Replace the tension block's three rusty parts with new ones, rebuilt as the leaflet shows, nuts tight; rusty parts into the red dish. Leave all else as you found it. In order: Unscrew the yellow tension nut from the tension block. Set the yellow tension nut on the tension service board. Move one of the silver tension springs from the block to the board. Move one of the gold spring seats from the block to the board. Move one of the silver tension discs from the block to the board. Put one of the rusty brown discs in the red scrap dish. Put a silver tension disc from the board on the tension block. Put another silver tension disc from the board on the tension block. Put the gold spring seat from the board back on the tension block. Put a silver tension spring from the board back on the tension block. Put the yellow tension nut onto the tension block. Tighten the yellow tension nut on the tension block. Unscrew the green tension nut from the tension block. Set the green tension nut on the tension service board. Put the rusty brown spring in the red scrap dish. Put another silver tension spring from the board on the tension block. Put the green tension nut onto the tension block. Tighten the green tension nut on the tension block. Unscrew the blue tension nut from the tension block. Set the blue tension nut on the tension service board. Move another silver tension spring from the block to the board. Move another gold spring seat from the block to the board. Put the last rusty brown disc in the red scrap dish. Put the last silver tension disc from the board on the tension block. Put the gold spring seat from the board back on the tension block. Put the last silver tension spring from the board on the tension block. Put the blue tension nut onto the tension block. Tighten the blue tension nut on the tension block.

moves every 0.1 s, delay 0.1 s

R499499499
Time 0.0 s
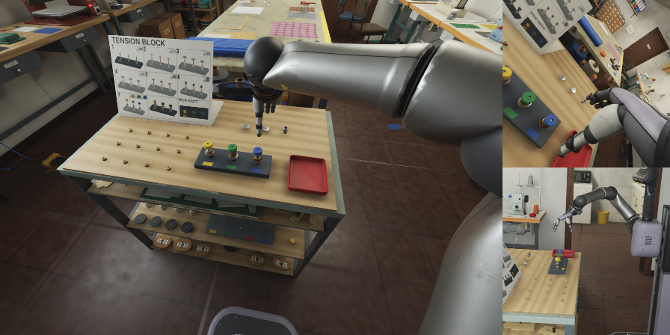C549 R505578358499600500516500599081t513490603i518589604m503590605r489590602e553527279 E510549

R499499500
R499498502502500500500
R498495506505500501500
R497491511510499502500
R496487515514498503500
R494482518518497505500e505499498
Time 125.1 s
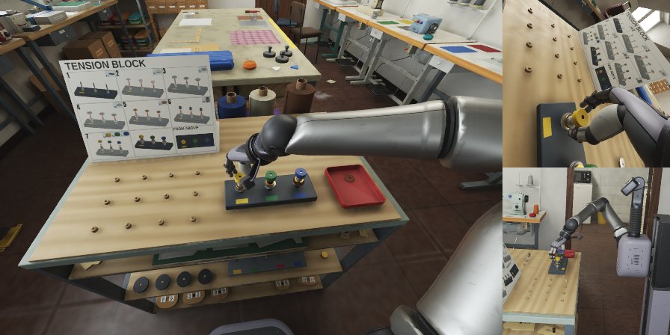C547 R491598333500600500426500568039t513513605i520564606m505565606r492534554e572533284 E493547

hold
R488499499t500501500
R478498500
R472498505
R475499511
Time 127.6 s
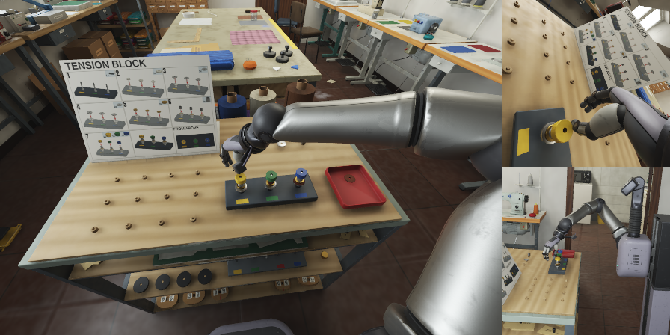C547 R489598340500600501427500568026t512526603i520564606m505565606r492534555e569533286 E493547

R489501474t500485502
R477500477t506486502e485489499
R471500490t510493501
R474500505t509499500
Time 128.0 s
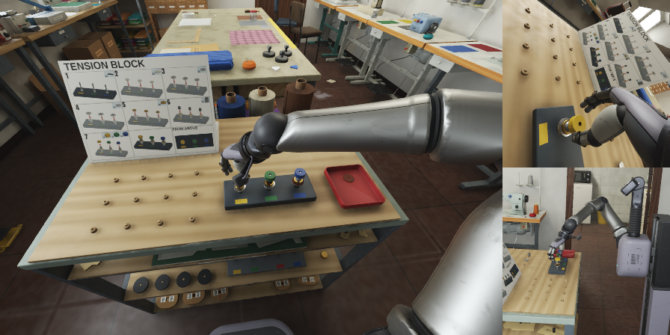C547 R485598333500600500426500568044t510508605i520564606m505565606r492534555e565530286 E493547

R488501520t504503500
R502500527t501505500
R517499526t499505500
R527500520t496504500
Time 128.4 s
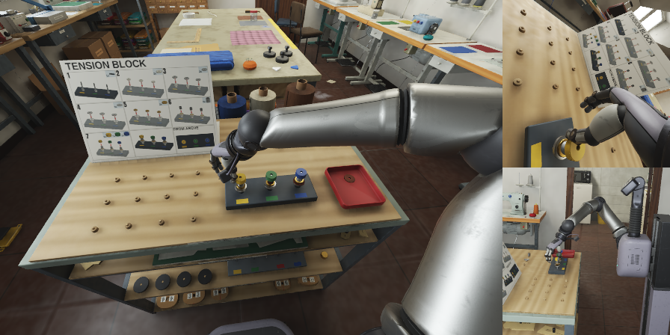C547 R482598339500600500426500568040t518512605i520564606m505565606r492534555e563532290 E493547

R530501507t493500500
R525502492t493496500
R511499479t497497500e516499488
R496499472t500498500
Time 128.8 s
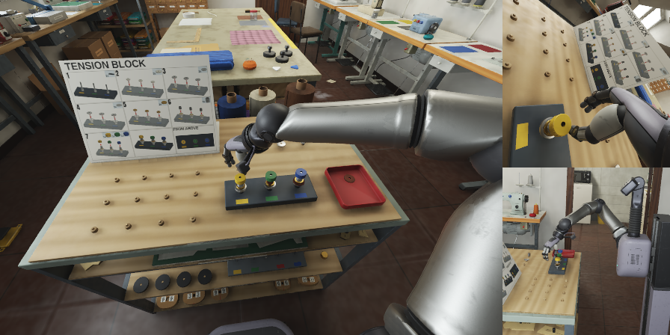C547 R491598341500600500426500568037t511515604i520564606m505565606r492534555e570534287 E493547

R483500473
R474500479t503500500
R471499491
R474499505t505504500
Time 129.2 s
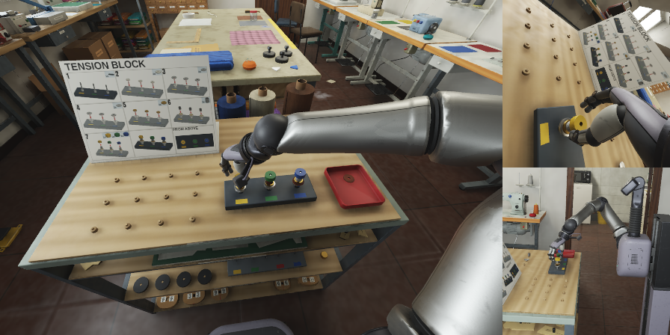C547 R486598333500600500426500568041t511511604i520564606m505565606r492534555e565530286 E493547

R488500520t501502500
R502500528
R516500527t499500500
R526500520e521517503
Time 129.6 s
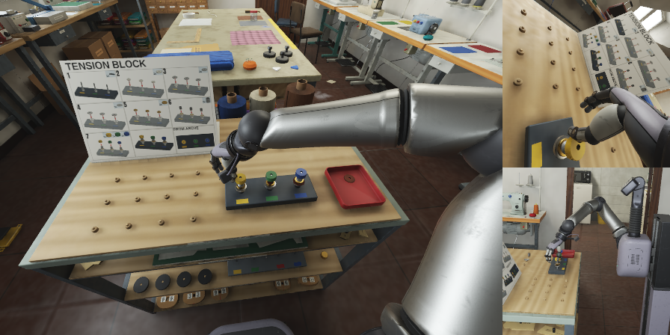C547 R482598339500600500426500568037t516515604i520564606m505565606r492534555e563532290 E493547

R529501506t495497500
R525501492t495494501
R511499479t498496500
R496499473t500499500
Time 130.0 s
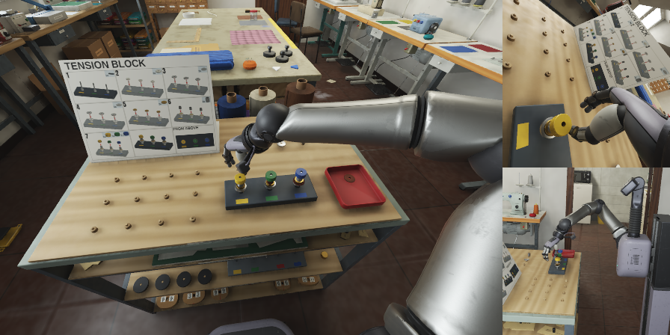C547 R491598340500600500426500568039t511513605i520564606m505565606r492534555e570535287 E493547

R482500473
R474500479t502501500
R472500491t504503500
R475499506t504505500
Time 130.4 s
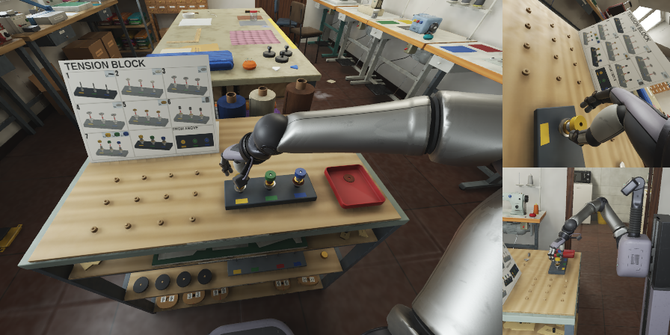C547 R486598333500600500426500568041t511512604i520564606m505565606r492534555e565530286 E493547

R488500520t501502500
R501500528
R516500526e512517510
R526500520t497499500
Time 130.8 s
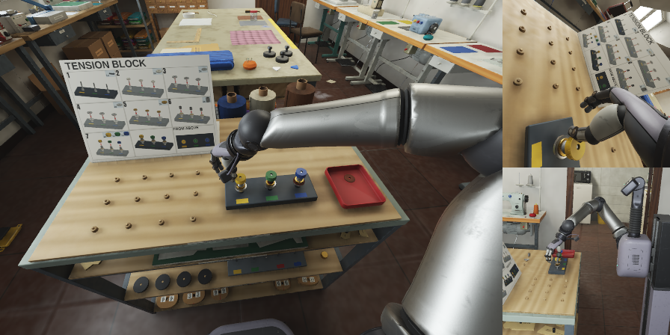C547 R482598339500600500426500568037t516515604i520564606m505565606r492534555e563532290 E493547

R529501507
R525501492t494494501
R511499479t498496500
R498499473t500499500
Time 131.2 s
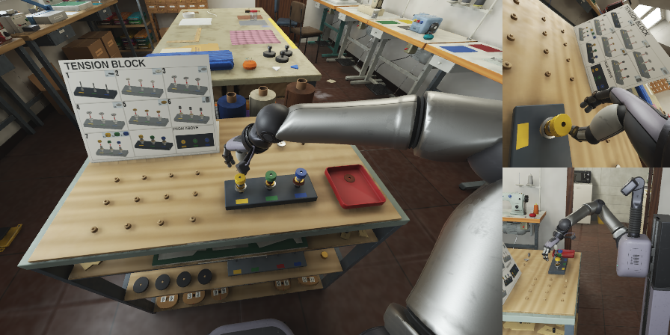C547 R491598340500600500426500568038t511514605i520564606m505565606r492534555e570535287 E493547

R493500479
hold
Rt503502500
hold
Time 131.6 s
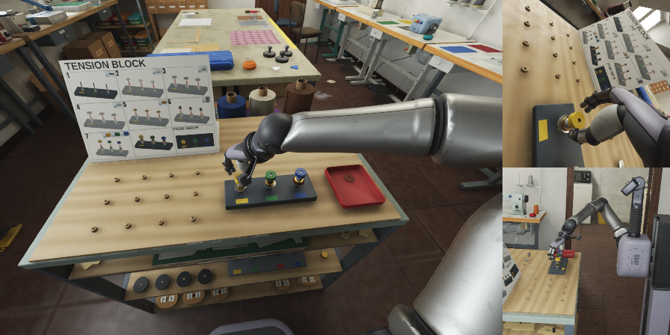C547 R490598335500600500426500568039t511513604i520564606m505565606r492534555e570532285 E493547

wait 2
Rt502503500
R498498499t503503500
hold
Rt503503500
R497499500
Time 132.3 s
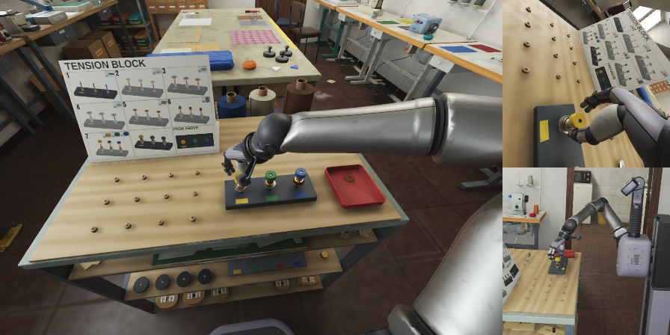C547 R490598335500600500426500568039t513513605i520564606m505565606r492534555e570532285 E493547

Rt502504500
hold
hold
R496500494500493500500t502505500
R494500489500485500500t502506500
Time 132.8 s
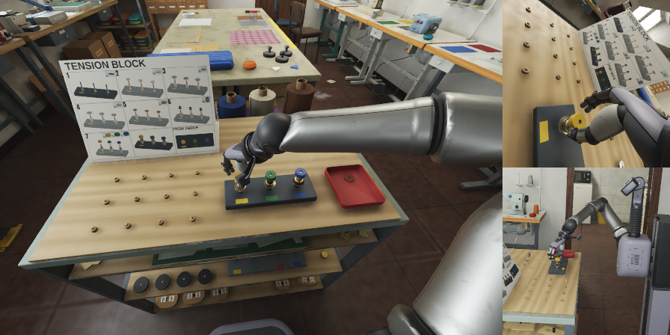C547 R489598335500600500426500567040t513512605i520564606m505565606r492534555e570533286 E493547

R500501492500480500500
R507501500500479500500t500503499
R509501503500485500500t499498500
Rt498497500
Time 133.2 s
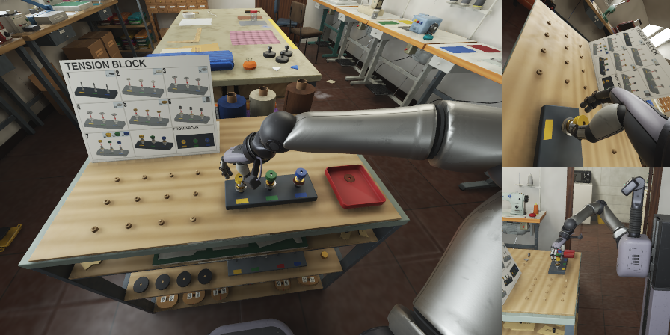C547 R490598333500600500413500550035t515517604i520564606m505565606r492534555e575540288 E493547

R501500500500497500500t498497500
Rt499504500i500495500m500495500
Ri500494500m500494500
R500500500t500505500i500494500m500494500
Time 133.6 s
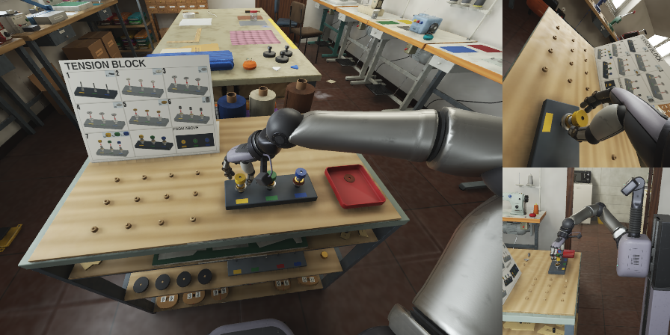C547 R491599333500600500411500546031t513518605i520561606m505561606r492534555e576541288 E493547

Rt500505500i500494500m500494500
Rt500504500
Rt499500500i500498500m500498500
Rt501511497i499494498m500494497r500500499
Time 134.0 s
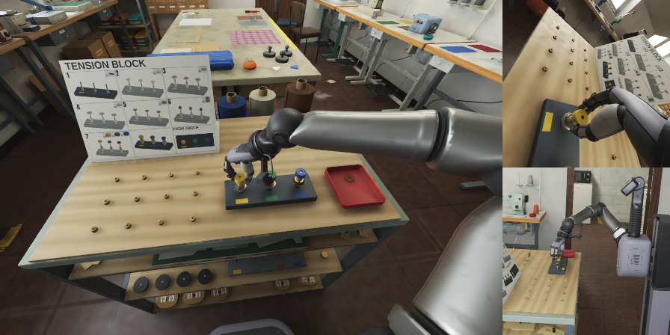C547 R491599333500600500411500546022t513521604i520555605m505556605r492534555e576541288 E493547

Rt502522492i499489496m499489495r500500497
R499499499500503500500t502524492i499488496m499488495
R498499499500519500500i499488496
R497499499500538500500t502521493r500500498
R498499499500552500500t502520494i498490497m500490497r500500498
R499499500500557500500t504517495i498493498m500492497r500500498e438441465
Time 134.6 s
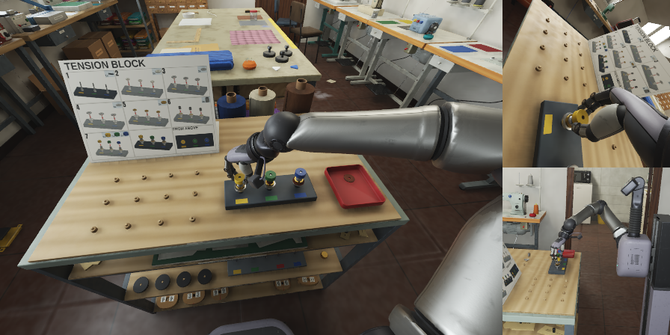C547 R491599333500600500426500567020t511522604i520553605m505555605r492534552e568529283 E493547

R500499500500561500500t506514496i499495498m500493497r500500498
R500499500501564500500t507511497i499496499m500494498r500500498e426465473
R500499500502557500500t507510498m500494498r500500498
R500499499502537500500r500501498
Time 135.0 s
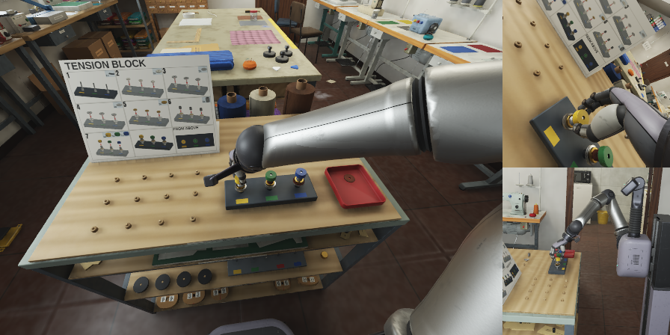C547 R491599333500600499488501599021t510522604i520554605m505556605r492534549e545515273 E493547

R500499499501518500500i498494499
R500499499t508511498
hold
Rt508509498m500494498r500501499
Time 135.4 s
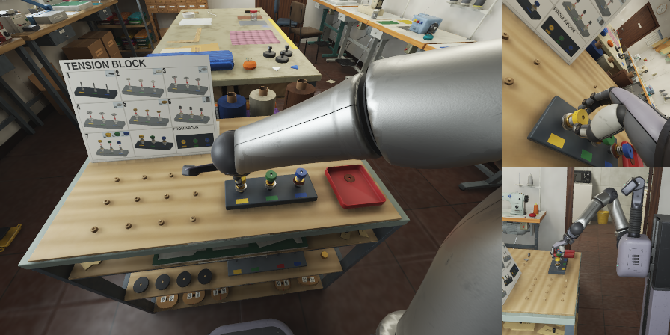C547 R491599333500600500511500599021t510522604i520555606m505556605r492535548e540514272 E493547

Rt507508498i499494498m500495498
Rt507507498i499495498
Rt504504499i499497499m500498499
Rt500501500i500500501m500499500r500499501
Rt500499500i500501500m500501500
Rt500498500i500503500m500503500
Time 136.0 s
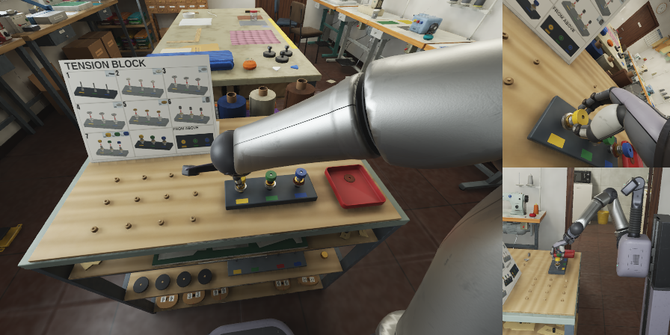C547 R491599333500600500511500599023t509521604i520556606m505557606r492535548e540514272 E493547

Rt501496500i500504500m500504500
Rt501493500i500509500m500507500r500500501
Rt502494501r500499504
Rt502496500i500505499r500499505
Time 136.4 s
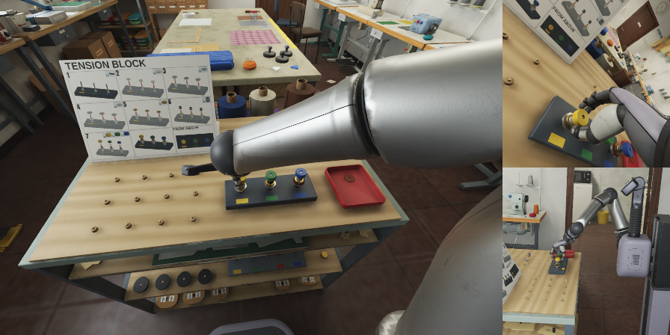C547 R491599333500600500511500599036t510515604i520564606m505564606r492535549e540514272 E493547

Ri500501499r500499505
Rr500500504
R499497500t501500500
R499493500500499500500
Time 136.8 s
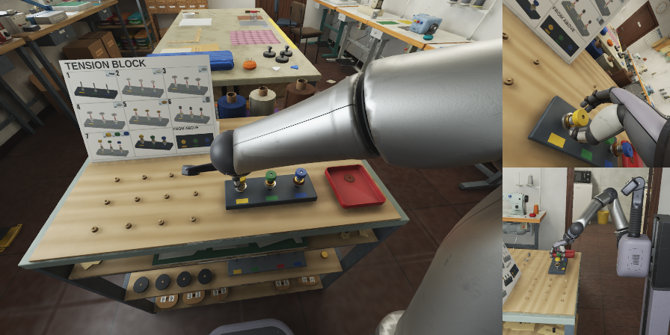C547 R491598333500600500511500599039t512514604i520565605m505565606r492534555e540514272 E493547

R500487500500498500500r500500501e512500499
R503482500500496500500e522503502
R510480501500496500500e534506505
R523483502500495500500e547512507
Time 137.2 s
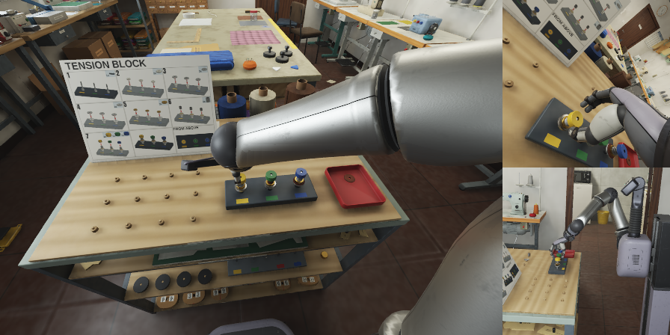C547 R492593334500600500508500600039t512514604i520565605m505565606r492534555e547515272 E493547

R533488503500495499500e556519508
R539494504500495499500e560525508
R537499504500495500500e556529507
R532503504500495500500e548529506
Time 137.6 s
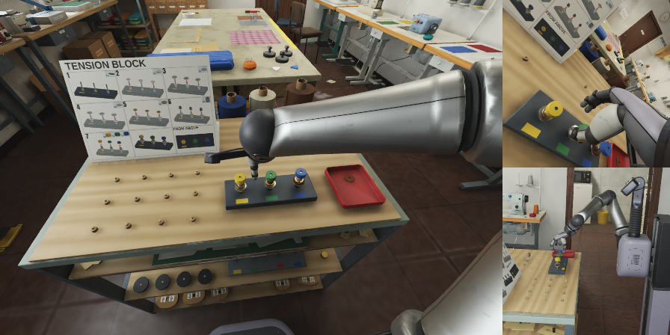C547 R504590335500600500502500600039t512514604i520565605m505565606r492534555e566522275 E493547

R523506503500496500500e535525505
R514506502500497499500e521516503
R507505500
hold
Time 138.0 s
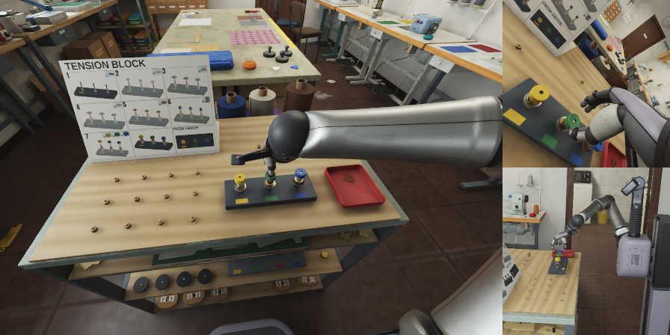C547 R511592336500600500497500600039t512514604i520565605m505565606r492534555e575529276 E493547

hold
R499500500
R499500500
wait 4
R500500500
hold
hold
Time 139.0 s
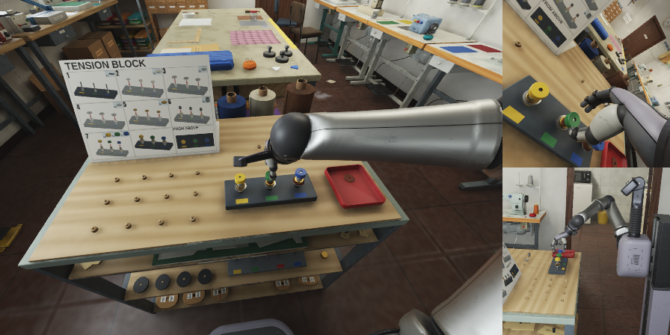C547 R511593336500600500498500600039t512514604i520565605m505565606r492534555e576529276 E493547

R499499499
hold
hold
R499505500
R499511500
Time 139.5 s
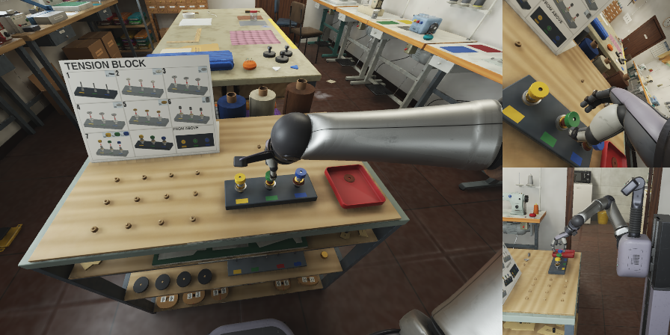C547 R511593336500600500498500600039t512514604i520565605m505565606r492534555e576529276 E493547

R499514499
R499514499
R499510499
R499506500
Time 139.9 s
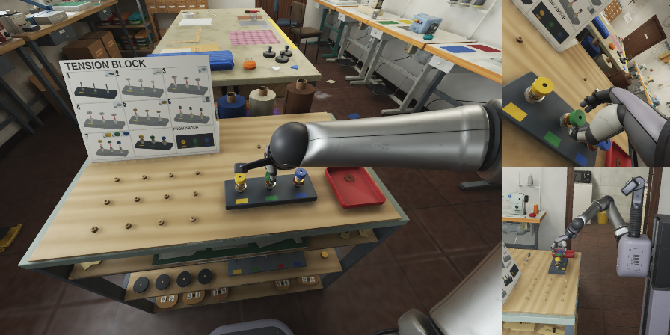C547 R511598336500600500498500600039t512514604i520565605m505565606r492534555e575530278 E493547

hold
hold
hold
Rt500504500i500496500m500495499
Rt500510500i500490500m500494499
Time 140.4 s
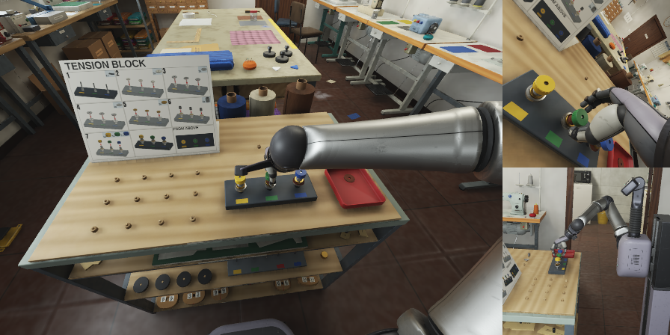C547 R511599336500600500498500600038t512514604i520564605m505564606r492534555e575530278 E493547

Rt500505500
Rt500504500i500496500m500495500
Rt500504500m500496500
Rm500496500
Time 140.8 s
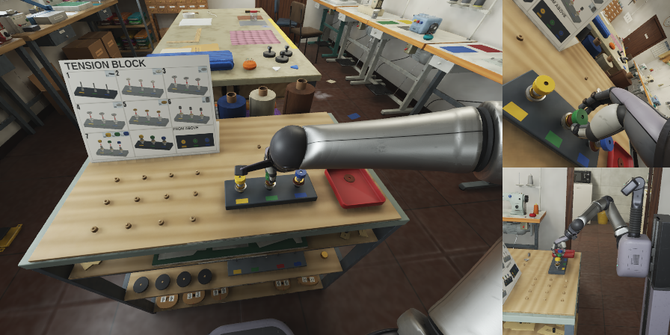C547 R511598336500600500498500600025t512521605i520557605m505558605r492534555e575530278 E493547

Rt501509498i499494499m500497499r500500499
Rt502517494i498490497m500493497r500500497
R499500500500496500500t502520493i498488497m500491496
R499500500500477500500t502520493
R499500499500457500500t502520493i498488497m499490497r500500498e536531497
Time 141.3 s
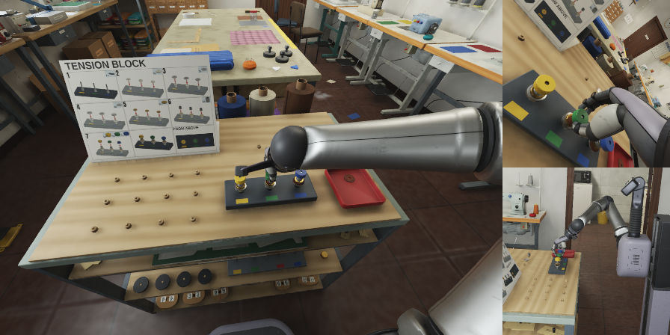C547 R511599336500600500490500599020t512523604i520556605m505556604r492534553e577531278 E493547

R499500499500444500500m499491497r500500498
R499499500500441500500t502516495i499490497m500492497e536547504
R499499500501454500500t501507498i500495499m501497499r500500499
R499499500501473501500t500499500i500501500m501500500r500500501
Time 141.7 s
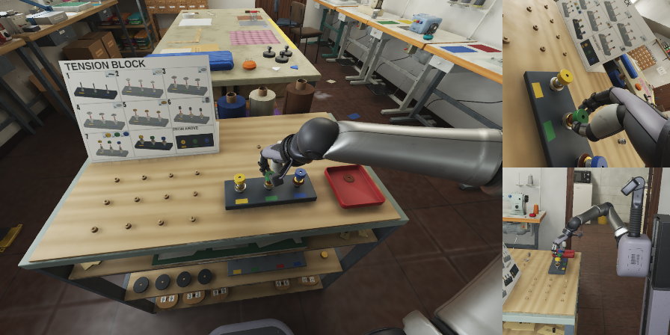C547 R511599336500600499433501574021t513523604i520555605m505556604r492534551e588545278 E493547

Rt500499500i500502500m500502500
Rt499498500i500503500m500504500
Rt500497500i500504500m500505500r500500501
Rt500493500i500507500m500507500r500500502
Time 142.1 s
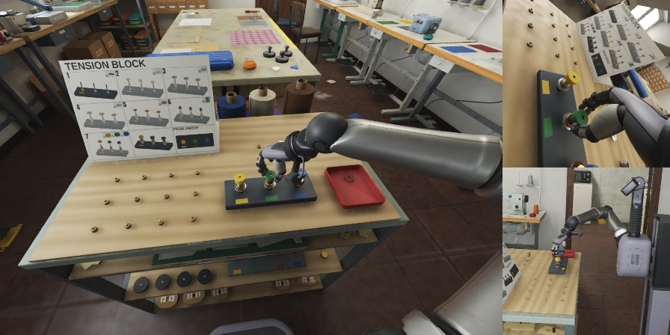C547 R511599336500600500426500567027t512520604i520559605m505560605r492534552e590547279 E493547

Rm500505500r500500502
R500500500t500496500r500500502
Rr500500502
Rm500500501
hold
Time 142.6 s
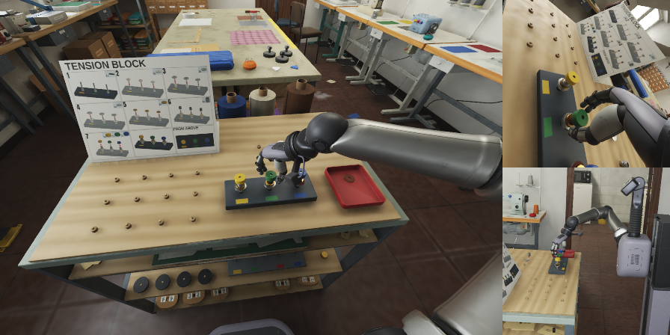C547 R511599336500600500426500568038t513514604i520564605m505565605r492534555e590547278 E493547

hold
R498499510
R497498521
R491498525
R486499522
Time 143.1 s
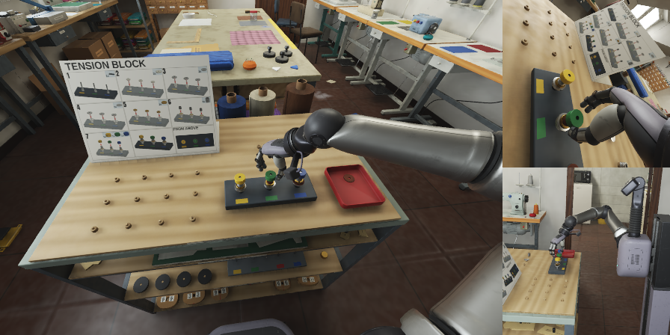C547 R510598341500600500426500568041t512511604i520564605m505564606r492534555e587546281 E493547

R479499512
R475499502t502506500
R478499489t504506500
R485499478t507506501e499494496
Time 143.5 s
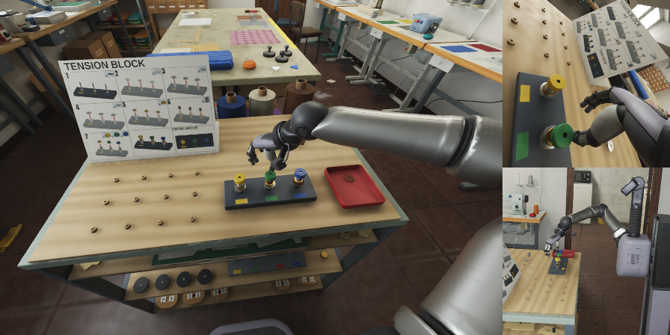C547 R503598342500600500426500567034t508518604i520564605m505564606r492534555e581543285 E493547

R499499474t508501501e509500489
R511500477t507497501e517506485
R520500487t504494501e519510486
R523500498t500493501
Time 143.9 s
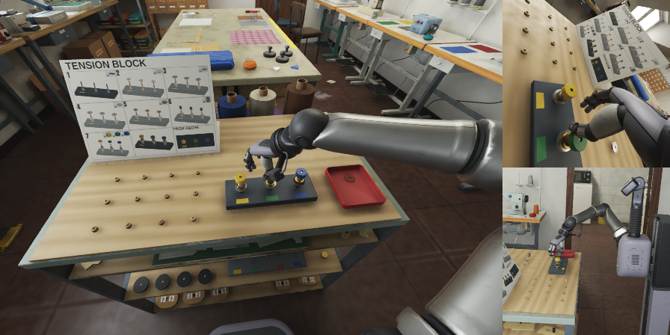C547 R506598337500600500426500568032t518520604i520564605m505564606r492534555e585543282 E493547

R519500510t498493501
R511500519t495494500
R500500523500500499500t493497500
R489500521t492501499
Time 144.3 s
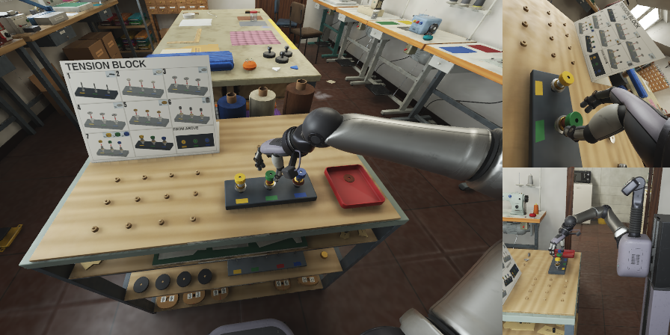C547 R510598341500600500426500568045t517507605i520564605m505564606r492534555e586546282 E493547

R479499513t493505499
R474499502t497509499
R478499489t501510500
R486499478t506509500
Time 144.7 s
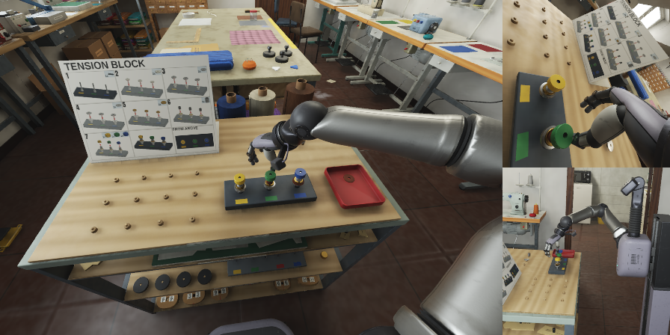C547 R504598343500600500426500567038t504514603i520564605m505564606r492534555e581542285 E493547

R499499474t509504501e510500489
R511500477t509498501
R520500487t507493502
R523501498t503490501
